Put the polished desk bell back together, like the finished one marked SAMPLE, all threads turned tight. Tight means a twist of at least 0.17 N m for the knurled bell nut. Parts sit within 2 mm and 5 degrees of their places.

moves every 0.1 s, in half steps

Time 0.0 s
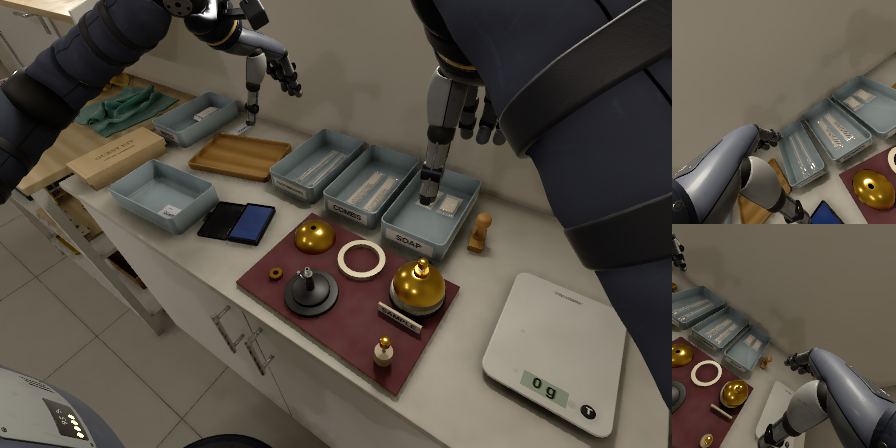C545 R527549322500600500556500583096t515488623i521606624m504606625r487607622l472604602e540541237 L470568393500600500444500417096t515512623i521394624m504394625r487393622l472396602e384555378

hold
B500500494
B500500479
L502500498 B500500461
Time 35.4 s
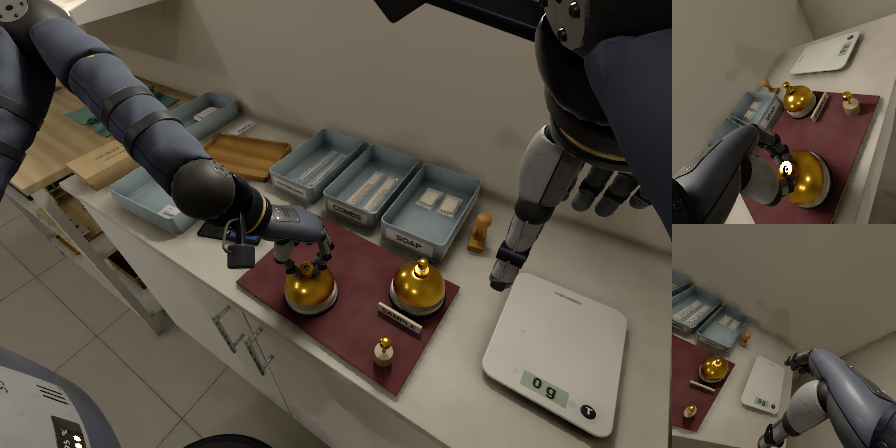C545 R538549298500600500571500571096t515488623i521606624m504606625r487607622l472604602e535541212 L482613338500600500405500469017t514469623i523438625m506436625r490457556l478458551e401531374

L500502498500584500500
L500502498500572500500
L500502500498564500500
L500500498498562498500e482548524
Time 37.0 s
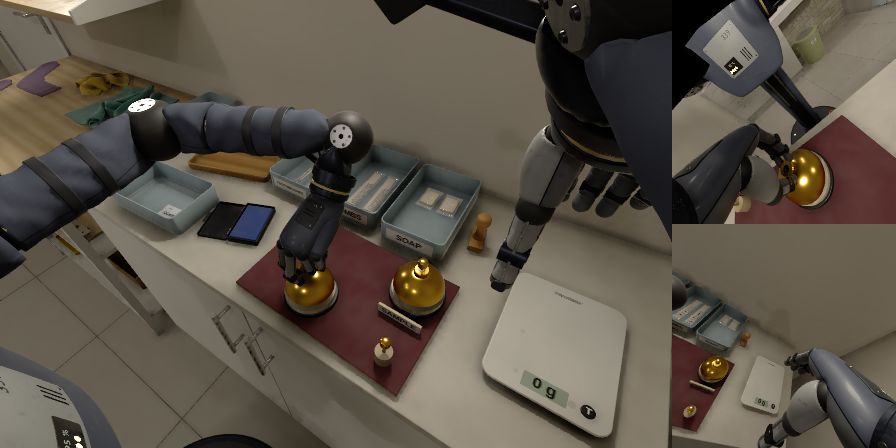C545 R538549298500600500571500571096t515488623i521606624m504606625r487607622l472604602e535541212 L483613339502600499571500571017t516469624i524438625m505437625r490457556l478458551e425567373

L500500496504618502500e564424438
L498500498502608502500t499485496m501503499e549432444
L498500498502568502500
L498500498502526502500
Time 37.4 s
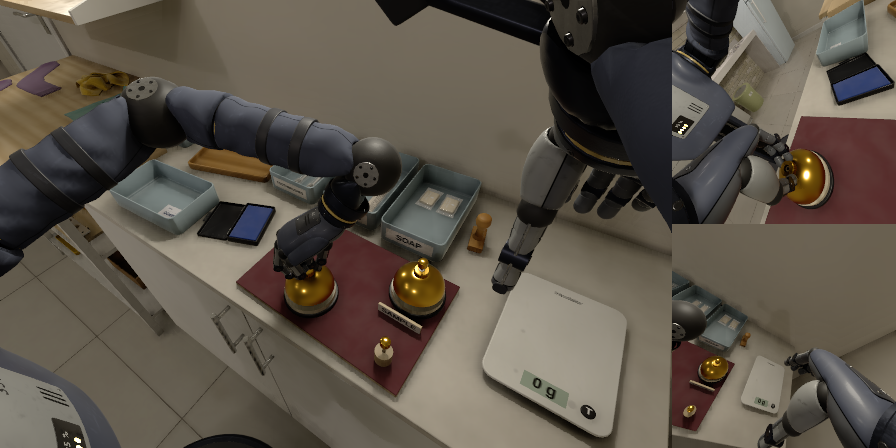C545 R539549298500600500571500571096t515488623i521606624m504606625r487607622l472604602e535541212 L483613339501600499599499516017t516469624i524437625m506437626r490457556l478458551e435555363

hold
hold
L498498498t499489497i499506499m500503499
Lt500496499i500502500m500501500
L498498498t500501500i500499500m500499500
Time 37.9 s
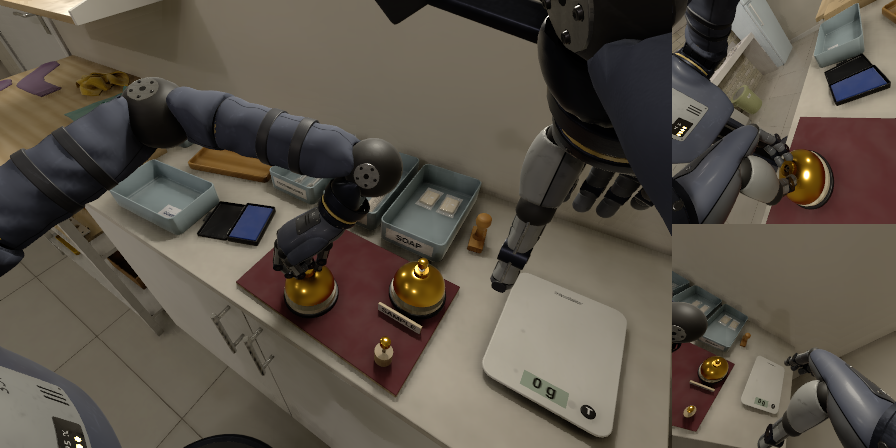C545 R538549298500600500571500571096t515488623i521606624m504606625r487607622l472604602e535541212 L483613339501600499599500515018t516469624i524437625m506437626r490457556l478458551e435555363

L498498498502492502500t500502500i500498500m500498500
L498498498502452500500t500503500i500497500m500497500e487500513
L498500500502410500500t500503500i500496500m500495500
L498500502500390500500t499506500i500493500m500493500r500502503l500500503e448502545
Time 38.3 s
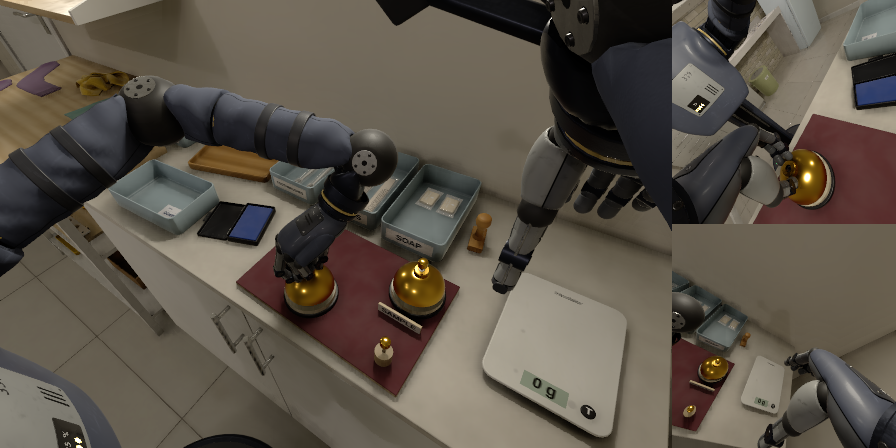C545 R539549297500600500571500571096t515488623i521606624m504606625r487607622l472604602e535541212 L483613338500600500588500548025t516473624i524434625m506433626r490457556l478458551e432556366

L498500504500384500500i499495500r500503504l500501503
L498498502500384500500r500502506l501502506e423494553
L498498500498384500500l500501503
L500496500498384500500l500500503e406478544
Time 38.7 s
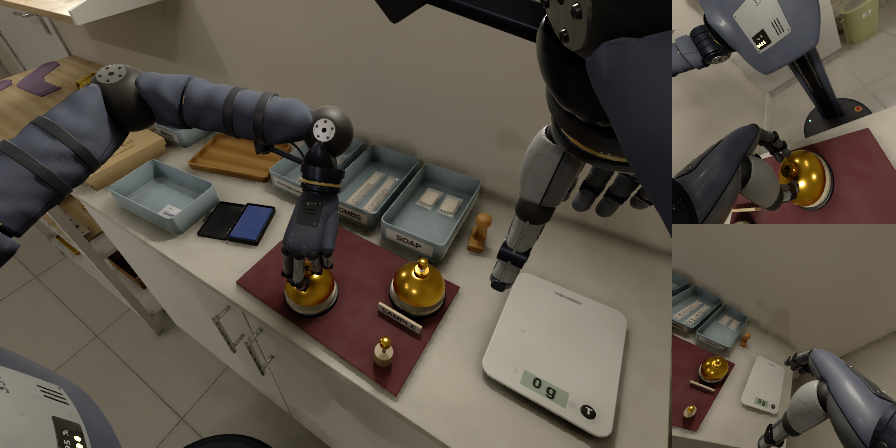C545 R538549298500600500571500571096t515488623i521606624m504606625r487607622l472604602e535541212 L483613339500600501520499598035t515478624i523429625m506428626r490460562l479460556e416555377

L498498500500386500500r500500502l500500502
L498498500500386498500r500500502e412450518
L498498500500386498500r500500502
L498498500498396498500r500500502l500500501e448410479
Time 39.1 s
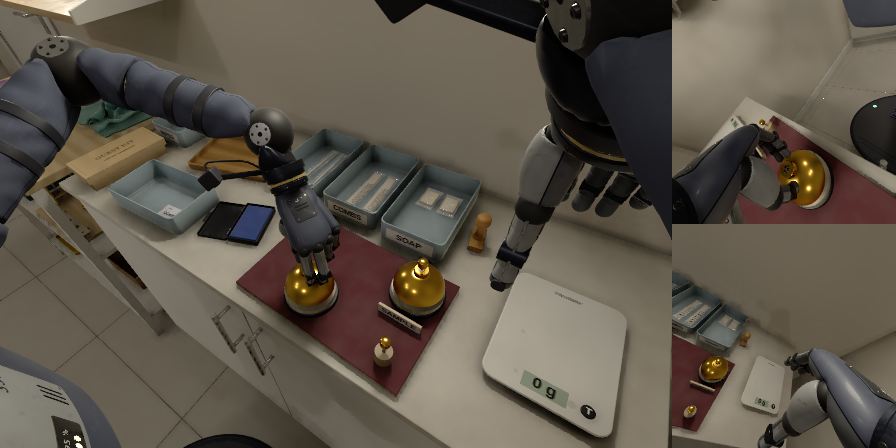C545 R538549298500600500571500571096t515488623i521606624m504606625r487607622l472604602e535541212 L483613339499600501439499579035t515478624i523429625m506428626r490460565l478460558e398544380

L500498496498406498500
L500498496500424498500
L500498498500450498500l501501501
L500498500500470500500
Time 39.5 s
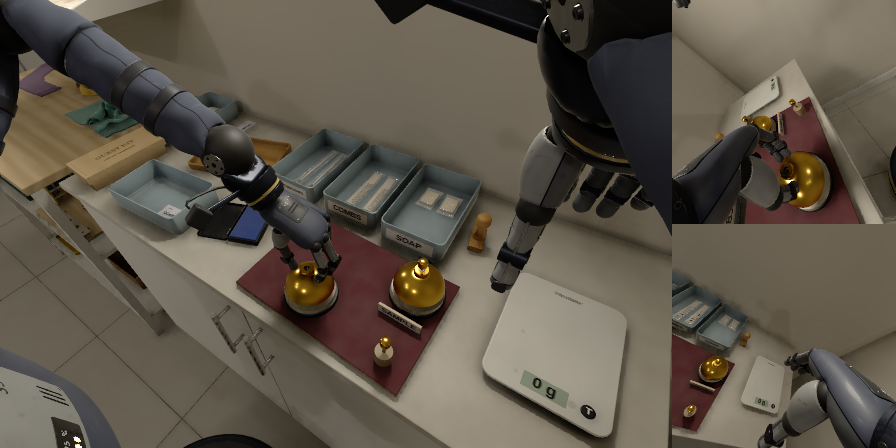C545 R538549297500600500571500571096t515488623i521606624m504606625r487607622l472604602e535541212 L483613338500600500406500535035t515478624i523429625m506428626r490460566l478460559e397521368

L498500502500478500500
L498500504502480500500
L498500502502480500500e518464453
L500500498500478500500e511480473
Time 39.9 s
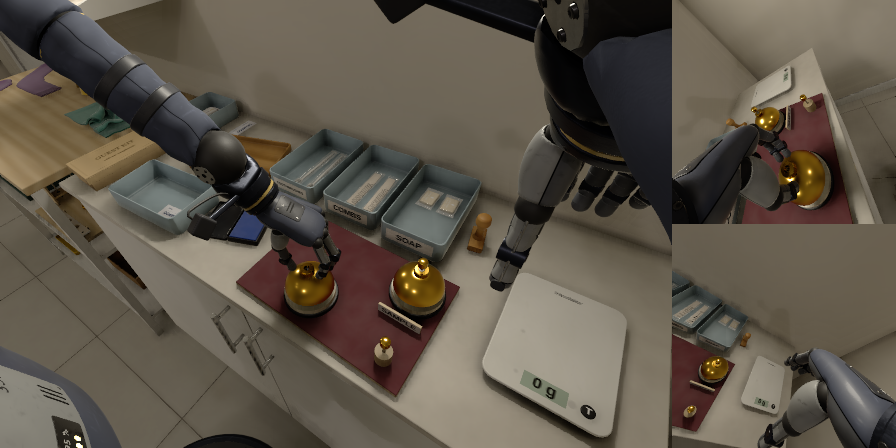C545 R538549298500600500571500571096t515488623i521606624m504606625r487607622l472604602e535541212 L483613339500600500402500519035t515478624i523429625m506428626r490460566l479461560e401511357

L500500498500478502500e507488485
L500500502500478500500e505490486
L500500500500478500500
L500500498500476500500
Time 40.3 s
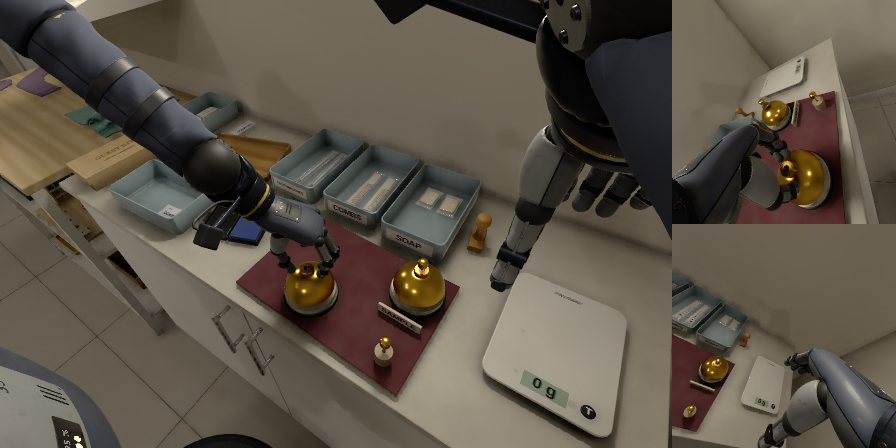C545 R538549298500600500571500571096t515488623i521606624m504606625r487607622l472604602e535541212 L482613339500600500400500505035t515478624i523429625m506428626r490460566l479461560e402510355

L500500500500456500500
L500500502500430500500e515516511
L502498502500412500500
L502498498500402500500e556508479
